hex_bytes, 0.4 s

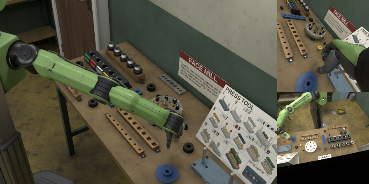R 134 1122 1076, -8 100 0, 37 3 93, 54, tips 15 12 125, 24 81 126, 6 81 126, -10 40 66. Base. Camera 2063, 0 62 78, 100 1 0

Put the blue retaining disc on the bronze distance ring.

78953581779F74E7E3703800800800800800800800800800800800800800800800
